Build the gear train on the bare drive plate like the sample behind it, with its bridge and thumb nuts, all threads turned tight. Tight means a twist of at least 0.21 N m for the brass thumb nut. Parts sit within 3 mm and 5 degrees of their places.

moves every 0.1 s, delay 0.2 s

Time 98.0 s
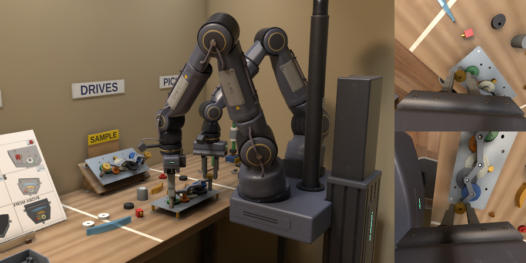C511 R513612603500600500413500549026e566496613 L482612562500600500510500600027e516492525

hold
hold
hold
L501499500500500500500
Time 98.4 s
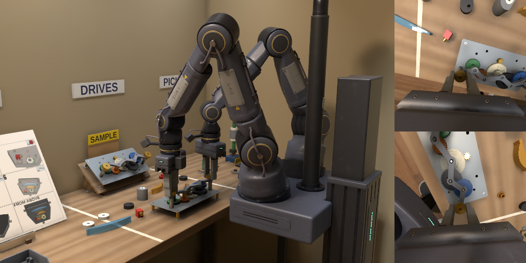C511 R513612603500600500437500578026e567496610 L482612562500600500547500588027e516493525

hold
hold
hold
L501499500500500500500
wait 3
R502500500500500500510 L501499500500499500510
L501499500500499500509
hold
hold
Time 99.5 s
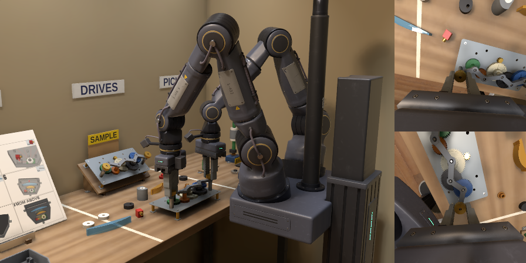C511 R513612603500600500437500578026e567496610 L482612562500600500547500588027e516493525

hold
hold
R501499501500495500500 L502499500500494500500
R501499501500475500500 L502499500500475501500
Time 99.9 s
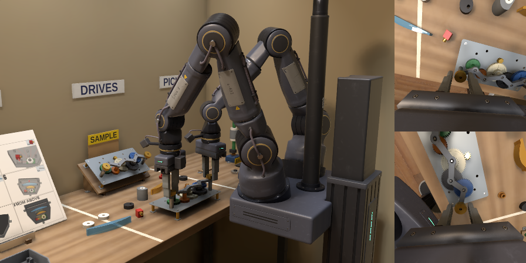C511 R514612603500600500437500578036e567496610 L482612562500600500547500588036e516493525

R501499500500456500500 L501500501500456501500
R501499500500449501500 L500500501500448500500
R501499500500447501500 L500499500500446500500
R501499500500448500500 L502499500500448500500
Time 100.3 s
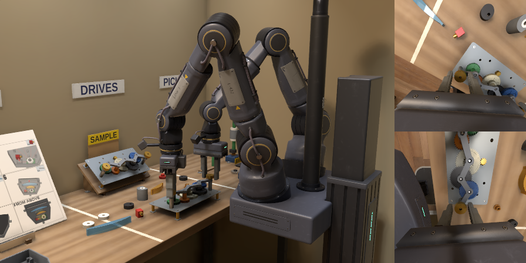C511 R514612603500600500406500533036e565495616 L482612562500600500493500600036e516492526

R501499500500447500500 L502499500500447500500
R501499501500448500500 L501499500500447500500
R501500501500448500500 L501499501500448500500
R501500500500446500500 L501499500500446500500
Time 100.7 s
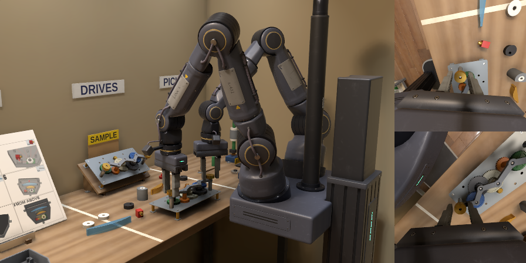C511 R513612603500600500410500456036e563496625 L482612562500600500424500565036e517492527

R502499500500446500500 L501499500500446500500
R502499500500448500500 L502499500500447500500
R502500500500447499500 L502499500499447500500
R501500500500448499500 L501499500499448500500
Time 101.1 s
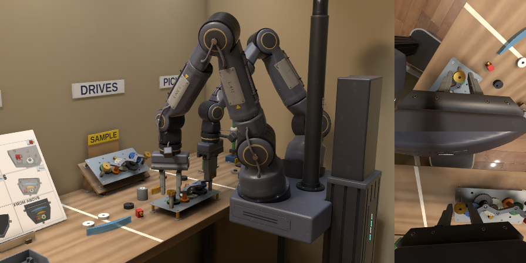C511 R513612603499600500471500404036e560498634 L482612562500600501401500489036e517491527

R500500500500448500500 L501500500500447500500
R502499500500448500500e493509522 L502500500500448500500
R502499500500447500500 L502499500500447500500
R501500501500447500500 L501499501500446500500
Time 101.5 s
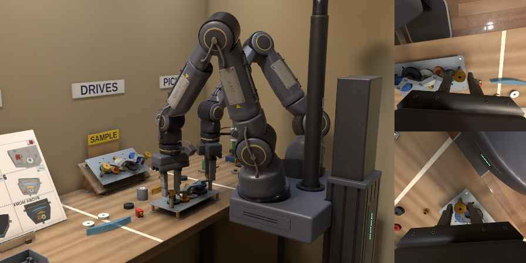C511 R513612603500600500547500412036e557501643 L482612562500600500438500422036e517491528

R501500500500447500500 L501499501500446500500
R501499500500448500500 L501499500500447500500
R501499500500447500500 L501499500500447500500
R501500500500447500500 L501499500500448500500
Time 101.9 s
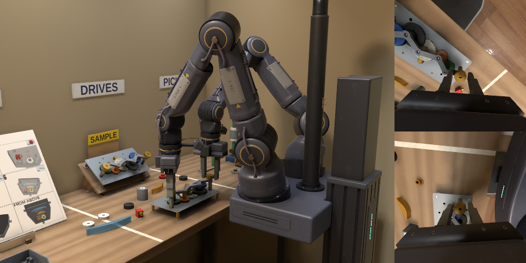C511 R513612603500600500596500473036e554506650 L482612562500600500514500401036e517491529

R502500500500446500500 L501499500500446500500
R502500500500447500500 L502499500500447500500
R501499500500447500500 L502500500500446500500
R501499501500447500500 L501500500500447500500
